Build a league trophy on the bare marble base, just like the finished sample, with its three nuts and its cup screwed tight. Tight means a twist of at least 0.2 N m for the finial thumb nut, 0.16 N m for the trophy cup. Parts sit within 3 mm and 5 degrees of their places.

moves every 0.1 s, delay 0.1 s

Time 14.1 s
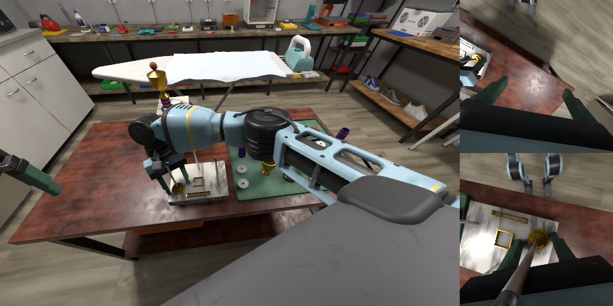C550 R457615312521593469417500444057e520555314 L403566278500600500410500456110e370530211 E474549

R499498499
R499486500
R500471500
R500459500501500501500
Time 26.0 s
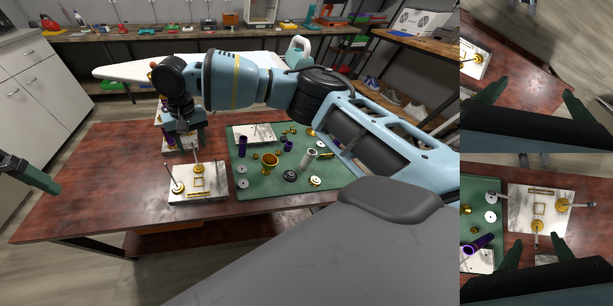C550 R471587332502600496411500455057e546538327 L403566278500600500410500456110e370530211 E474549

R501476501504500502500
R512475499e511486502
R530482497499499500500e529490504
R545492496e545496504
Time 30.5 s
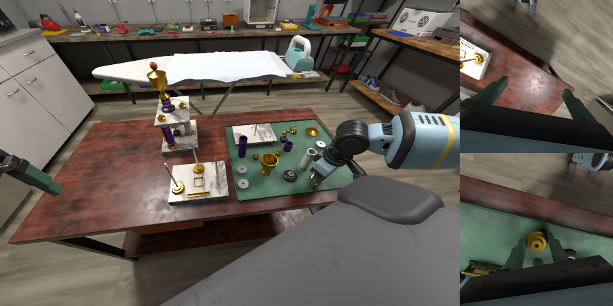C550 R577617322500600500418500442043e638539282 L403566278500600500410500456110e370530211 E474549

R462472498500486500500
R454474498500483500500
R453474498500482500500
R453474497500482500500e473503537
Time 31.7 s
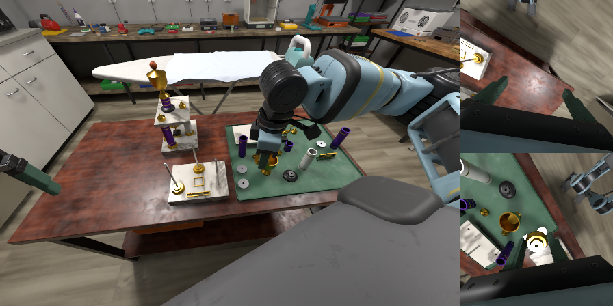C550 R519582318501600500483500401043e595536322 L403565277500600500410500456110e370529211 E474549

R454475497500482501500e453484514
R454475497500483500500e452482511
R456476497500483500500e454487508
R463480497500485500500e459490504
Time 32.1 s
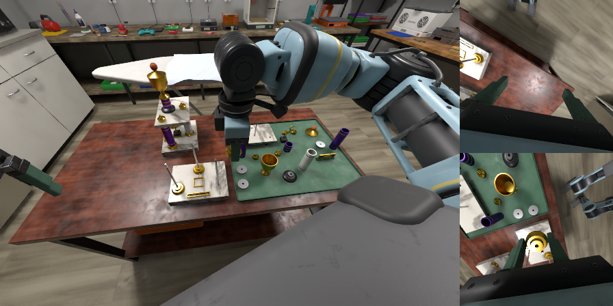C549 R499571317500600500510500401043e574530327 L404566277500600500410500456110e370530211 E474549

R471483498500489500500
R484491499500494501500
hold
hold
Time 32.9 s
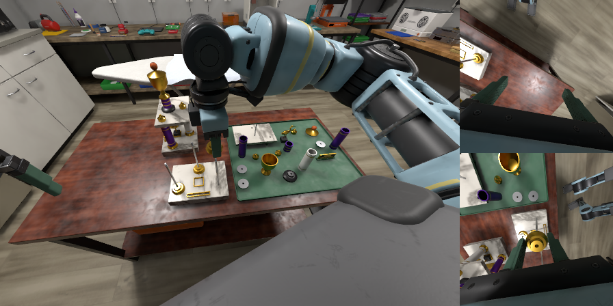C550 R491573317500600500521500402043e566531328 L403566278500600500410500456110e370530211 E474549

R500527500
R501525500
R501524500500500499500
R501523501502501493500
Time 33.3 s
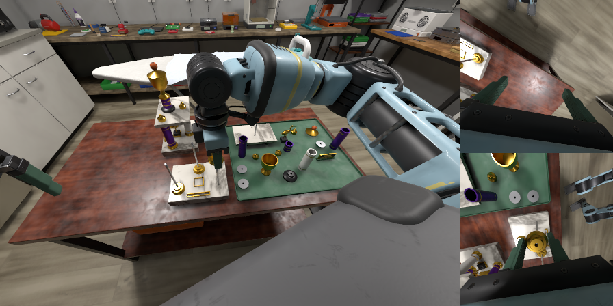C549 R491584317501600501521500402044e566537329 L403566278500600500410500456110e370530211 E474549

R501522501503501486500
R500520501504500483500e469497499
R500520500504500483500e466492497
R500522500504500484500e468490496
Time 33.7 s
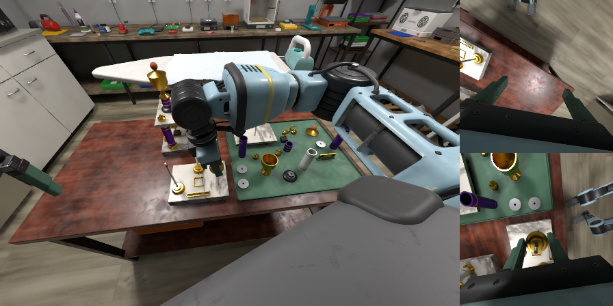C550 R492593317524597506520501402043e553537328 L403566278500600500410500456110e370530211 E474549

R500527501503500486500e470491495
R500536501502500491500e479502496
R500542501
R501537501
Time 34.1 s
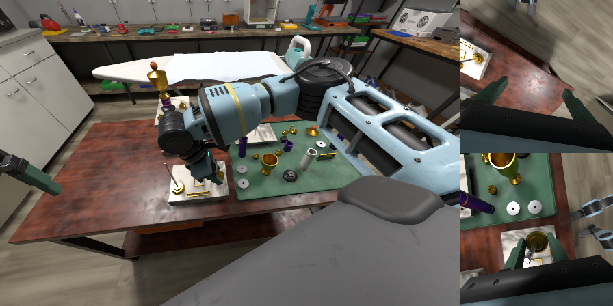C549 R492608317538592509521501402043e544538326 L403566278500600500410500456110e370530211 E474549

R501526501
R500513501
hold
hold
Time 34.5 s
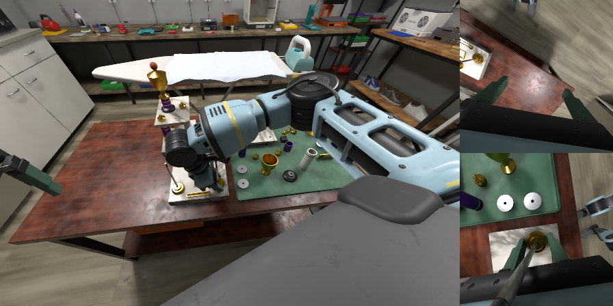C549 R492615317538592508521501402043e543542326 L403566278500600500410500456110e370530211 E474549

hold
R500500501500500500514
hold
hold
hold
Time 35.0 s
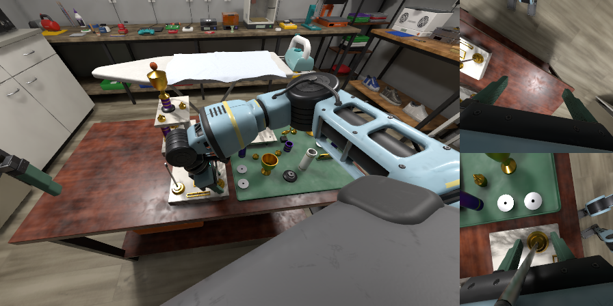C550 R492615317538592508521500402057e543542326 L403566278500600500410500456110e370530211 E474549

R500492500
R500479500
R500464499
R499453499499500502500e506473501
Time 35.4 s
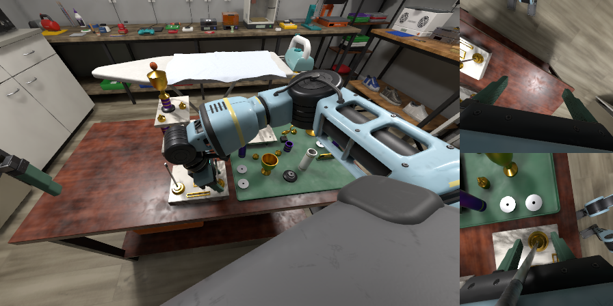C550 R492609317537592508521501402057e544538326 L403566278500600500410500456110e370530211 E474549

R499457499498500506500e515474502
R500470500497500512500
R501480501496500517500
R500483501496500518500
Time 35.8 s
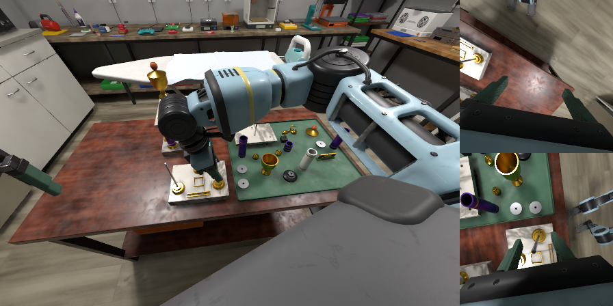C550 R491593317525597505521500402057e555530328 L403566278500600500410500456110e370530211 E474549

R500484500496500516500
R500487499497500513500
R501486500498500509464
R504479502
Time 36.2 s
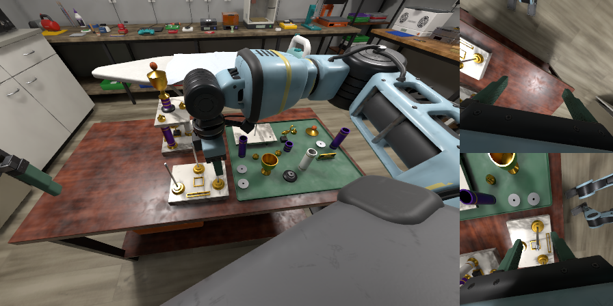C550 R492586317503600501521500402057e567530328 L403566278500600500410500456110e370530211 E474549

R517481506
R535493511500500498500e533494496
R549503515500501497500
R552506516500501497500
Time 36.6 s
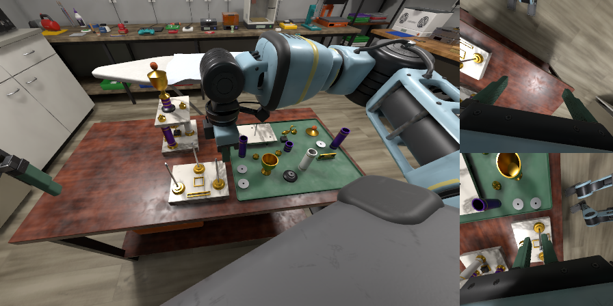C550 R502581320502600500520500402021e580528326 L403566278500600500410500456110e370530211 E474549

R552506516500500497500
R551505516501500497500
R551505517501501497500
R551505516500501497500e541503480
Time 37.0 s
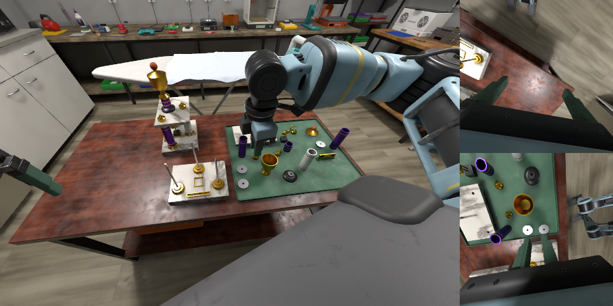C550 R525583327506600501520500402021e600532320 L403566278500600500410500456110e370530211 E474549

R551505516500500497500e538502478
R551505516501500497500e536505476
R552505516501501497500e534506475
R552505516501501497500e530506474
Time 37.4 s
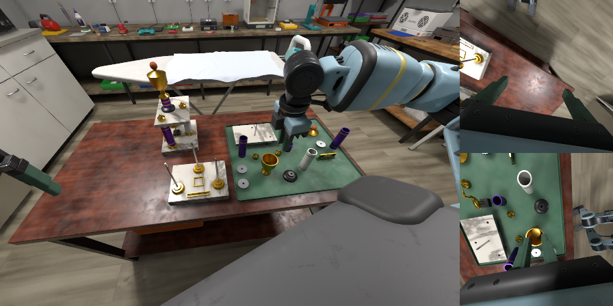C550 R547585334510600502519500402021e617533309 L403566278500600500410500456110e370530211 E474549

R551505516500501497500e527506475
R551505516500500497500e524505475
R551505516501500497500
R551505516501501497500
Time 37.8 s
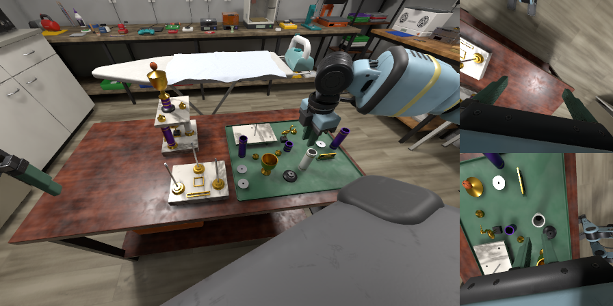C550 R570588342513599502518499402021e628536298 L403566278500600500410500456110e370530211 E474549

R551508516501501497500
R550512516501500497500
R543521513501500497500
R532534510
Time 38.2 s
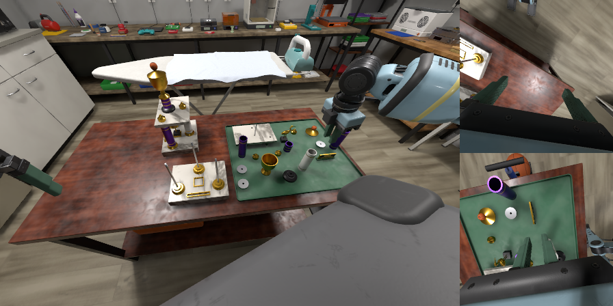C550 R592593349517598503518500402021e634538290 L403566278500600500410500456110e370530211 E474549

R520540507
R509537503
R501525500
R499511500
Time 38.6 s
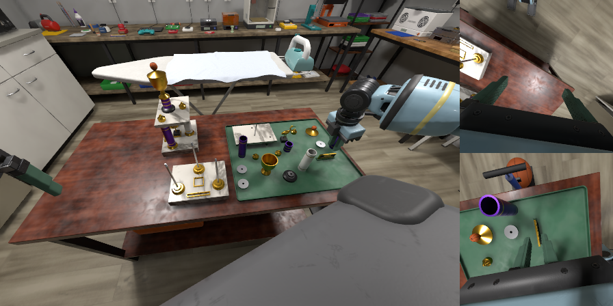C550 R599608351518598503518500402021e634540289 L403566278500600500410500456110e370530211 E474549

hold
hold
R500503499500501499500
R501506500500502499500
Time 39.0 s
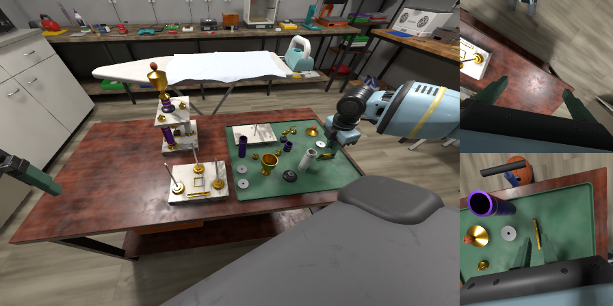C550 R599610351519598503517500401021e634540290 L403566278500600500410500456110e370530211 E474549

R501509500500502500500
R501511500500502500500
R501515500500502500500
R501518500
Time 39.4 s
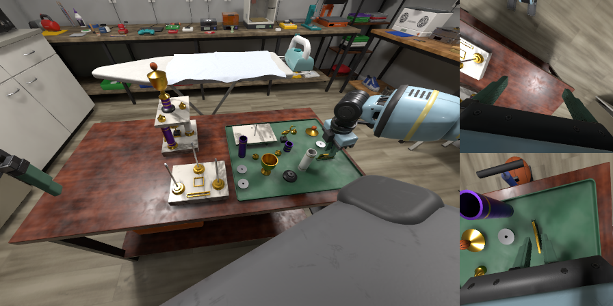C550 R599615351519598502514500401021e633541291 L403566278500600500410500456110e370530211 E474549

R500512500
hold
hold
R500500500500500500479
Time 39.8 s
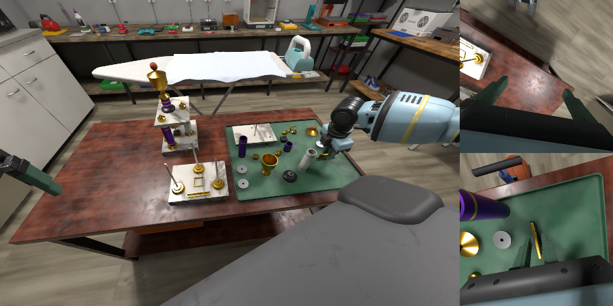C550 R599618351519598502513500401021e633541291 L403566278500600500410500456110e370530211 E474549

hold
R500500500
hold
R500497500
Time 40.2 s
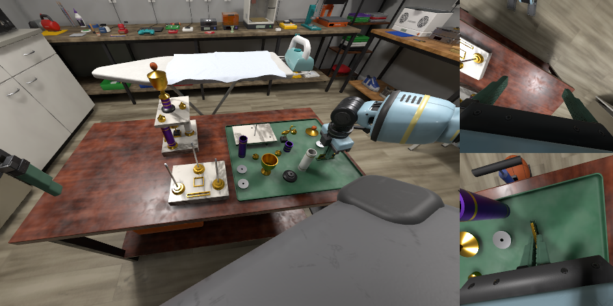C550 R599618351519598502513500401004e633541291 L403566278500600500410500456110e370530211 E474549

R500486500
R500472500
R500459499
R498450499
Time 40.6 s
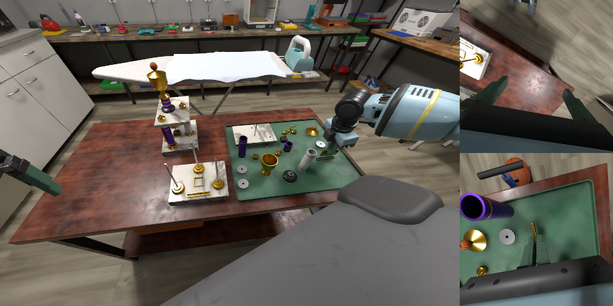C550 R599607351519598503514500401004e634540289 L403566278500600500410500456110e370530211 E474549

R492449497
R484452495
R470462490
R459473486
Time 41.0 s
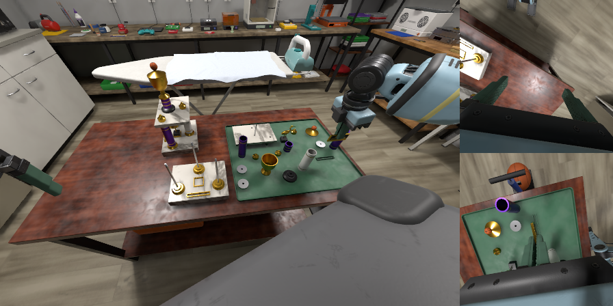C550 R592587348519598503514500401004e633538291 L403566278500600500410500456110e370530211 E474549

R453483484
R450489483
R449491483
R449492483500501501500
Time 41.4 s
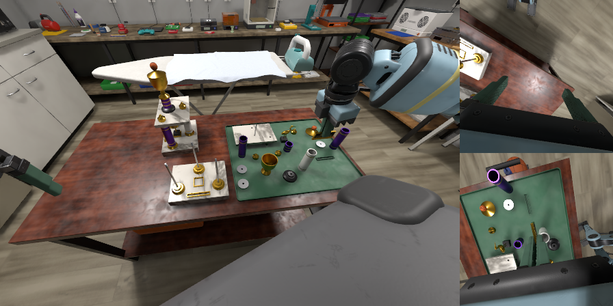C550 R571581341520598503514500401004e625537301 L403566278500600500410500456110e370530211 E474549

R449492482
R449492482
R449491483
R449491483
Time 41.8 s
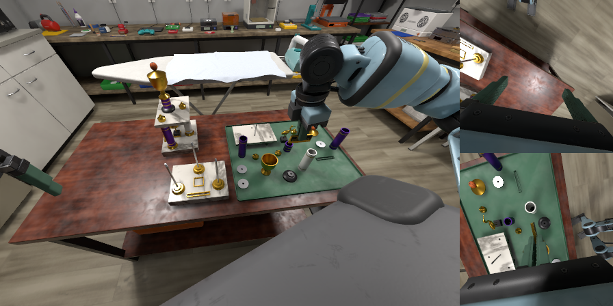C550 R549577333519598503513501401004e611536313 L403566278500600500410500456110e370530211 E474549

R449491482e460466521 Le499500500
R449491482e459462518
R448490482e454474517
R449492482e451479514
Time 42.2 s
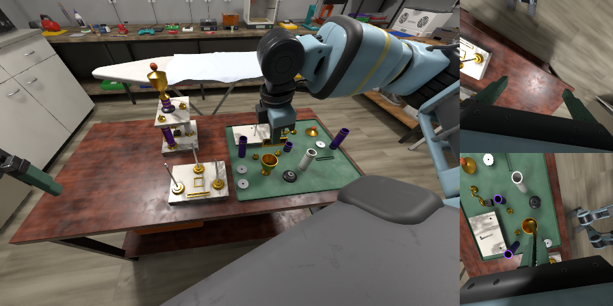C549 R526573325520598503513500401004e592525323 L403566278500600500410500456110e370530211 E474549

R450491483e451480510
R450490483e448483507
R449491482e450489505
R450491482e448490501
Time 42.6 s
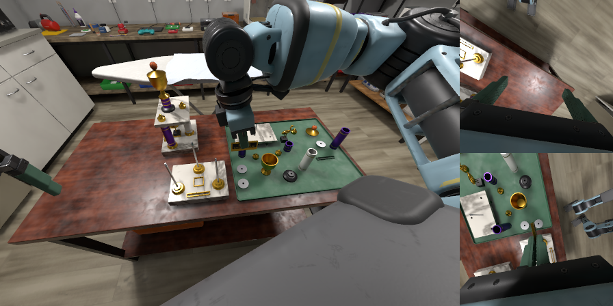C550 R504569317520598503513500401004e569518326 L403566278500600500410500456110e370530211 E474549

R450492483e448493498
R450494483e449495495
R453505483e451500493
R458519485e457507493
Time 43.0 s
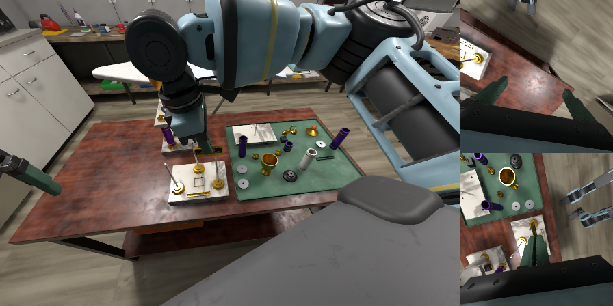C550 R483567310520598503513500401004e547516324 L403566278500600500410500456110e370530211 E474549

R472535491e471517497
R487547497e487524502
R496554500e494527504
R499553501
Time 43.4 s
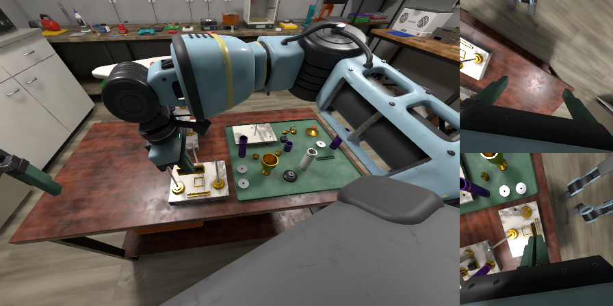C550 R474586307519598502513500401004e538525323 L403566278500600500410500456110e370530211 E474549

R500545500
R500533500
R501519500
hold
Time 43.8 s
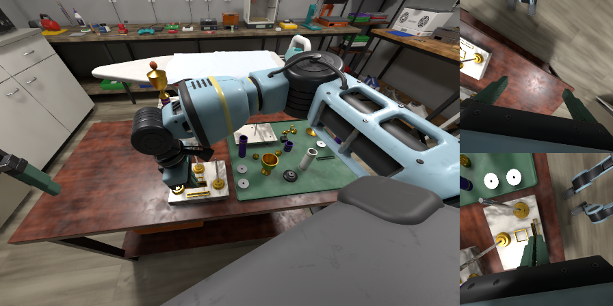C550 R475601307519598502513500401004e537533324 L403565277500600500410500456110e370530211 E474549

hold
hold
R500502500
R500504500
R500506500
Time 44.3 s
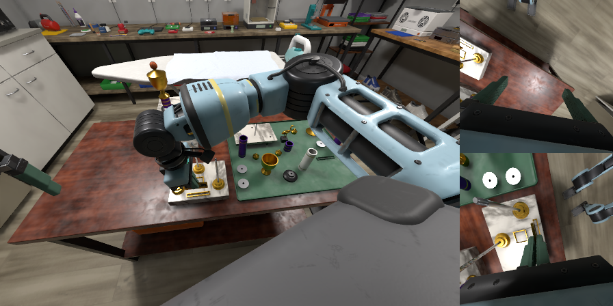C550 R475601307519598502513500401004e537534324 L403565277500600500410500456110e370530211 E474549

R500508500
R500514500
R500519500
R500519500e497507499
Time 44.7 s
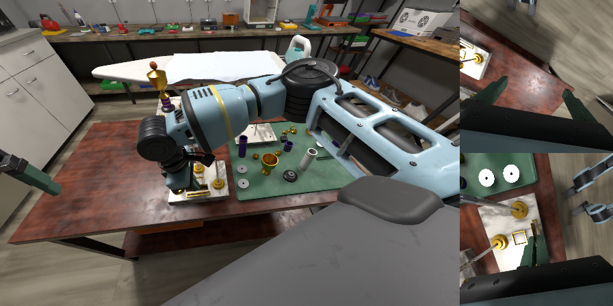C550 R475606307519598502513500401004e537537324 L403565277500600500410500456110e370530211 E474549

R500515500
R500508500
R500504501500500500500
hold
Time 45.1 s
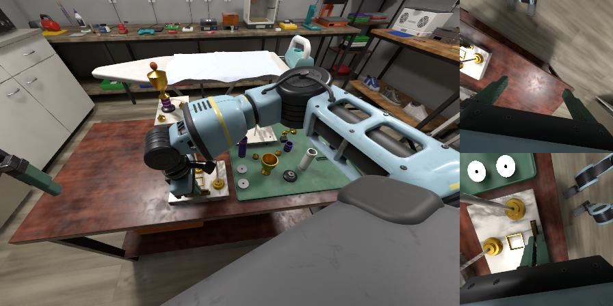C549 R475612307520598502513500401004e536539324 L403566278500600500410500456110e370530211 E474549

hold
R500501501500500500517
hold
hold
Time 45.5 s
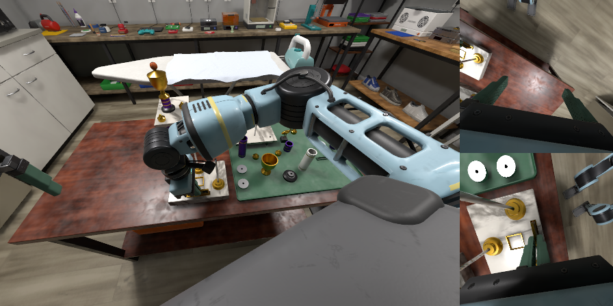C550 R475612307520598502513499401019e536539324 L403566278500600500410500456110e370530211 E474549

hold
R500493500
R500480500
R500465500
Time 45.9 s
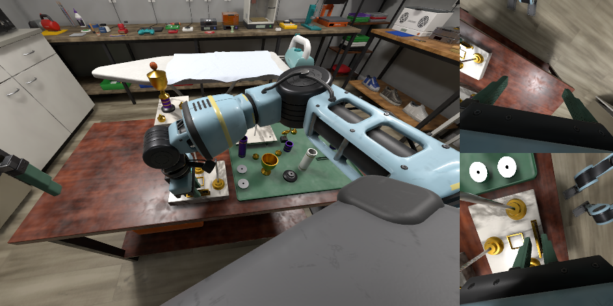C550 R475608307520598502513499401021e536537324 L403566278500600500410500456110e370530211 E474549

R500454499
R501448500e505470499
R502447501e505469498 Le499500500
R508451506500500500512e511474499
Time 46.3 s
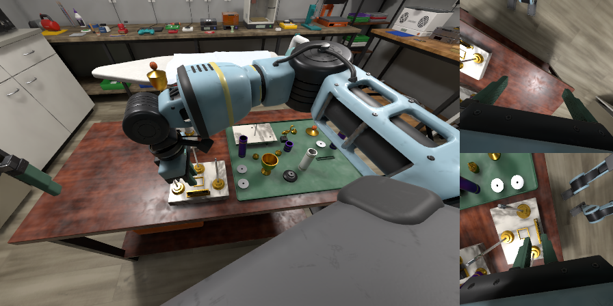C550 R475586307519598502513500401021e539525324 L403566278500600500410500456110e370530211 E474549

R518459515500500501500e523478502
R529473523501501502500
R537489530501501502500
R540501533501501502500
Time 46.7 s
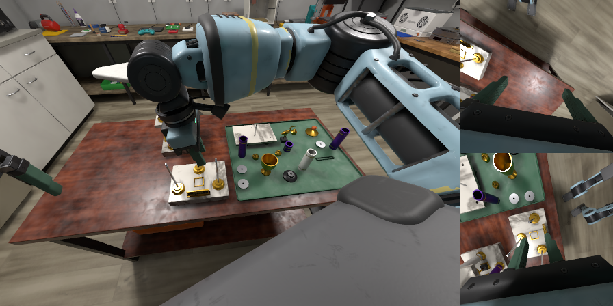C550 R486575317517599503512501401033e553520326 L403566278500600500410500456110e370530211 E474549

R541505534502501503500
R541506533502501503500e548505500
R541506533502501502500e546504497
R541506534502501502500e543506495
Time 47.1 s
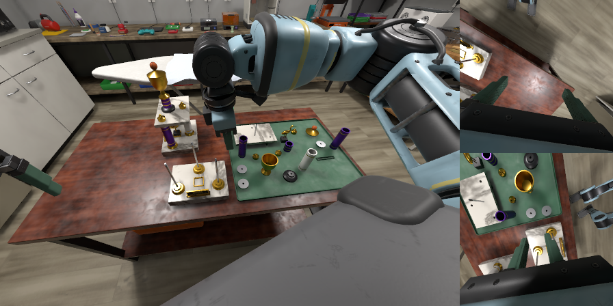C550 R504576331512599506510504401033e574522326 L403566277500600500410500456110e370530211 E474549

R541506534502501503500
R541507533502501503500
R541507533502501502500
R541506533502501502500
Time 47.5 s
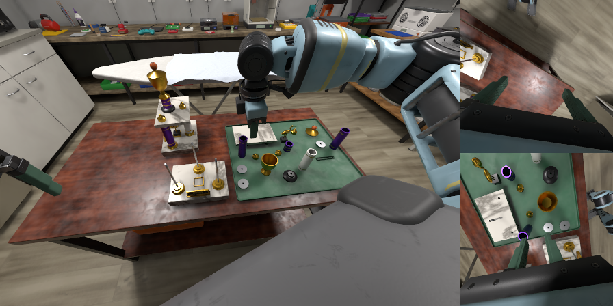C550 R522580346508599508509507401033e592527323 L403566278500600500410500456110e370530211 E474549

R541506533502501503500e532507487
R541506534502501503500e528505487
R541506533502501502500e524506488
R541506533502500502500e521507489
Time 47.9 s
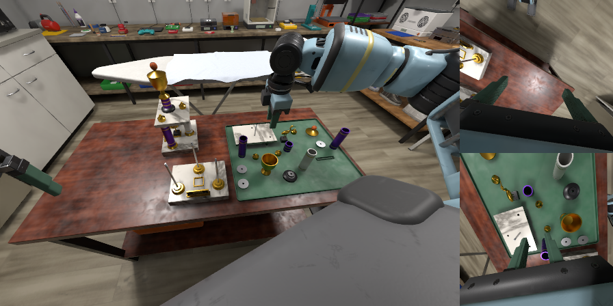C550 R540582361504599510507510401033e605530317 L403566277500600500410500456110e370530211 E474549

R541505533502500503500e519506489
R539510531502501503500e515506491
R536519529502501502500e511507493
R527525522
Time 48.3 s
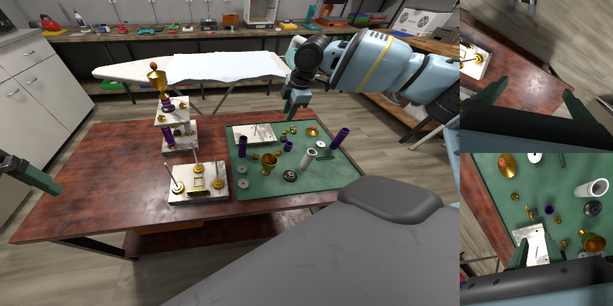C550 R557587375500599513506513401033e611532313 L403566278500600500410500456110e370530211 E474549

R514529511501500501500
R503524503
R500511500
hold
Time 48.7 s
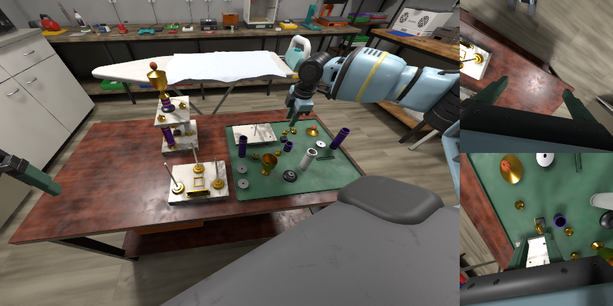C550 R561596377499599513506513401033e612536313 L403566278500600500410500456110e370530211 E474549

hold
R500508500500501500500
R500518500
R500527500
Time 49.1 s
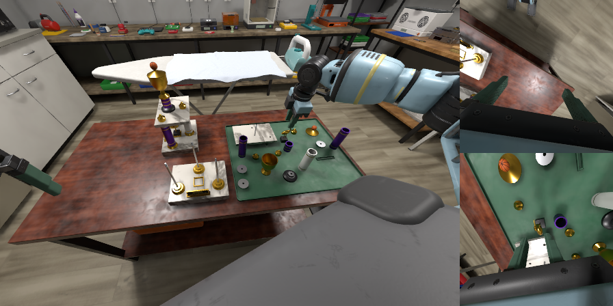C550 R561600377499599513505514401033e612537313 L403566278500600500410500456110e370530211 E474549

R500531500501500500500
R500527500
R500519500
R500509500
